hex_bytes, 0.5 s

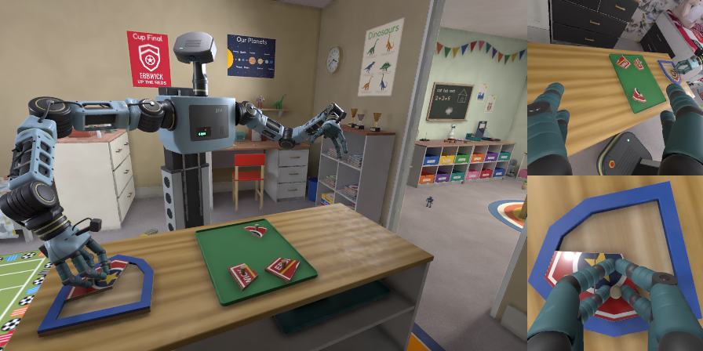R -387 417 496, 44 90 6, 14 0 -99, 0, tips 19 -6 131, 19 7 131, -19 13 131, -19 -12 131. L 264 169 977, -26 53 -81, -90 -44 -1, 112, tips 19 66 131, 19 -66 131, -19 -66 131, -19 66 131. Base. Camera 1241, 1 30 96, 100 -3 0

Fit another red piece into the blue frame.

806801801800800800D1280074A80D8008BA81C80088581280076980D800800800800800800000800800800800800800800800800800800800800800800
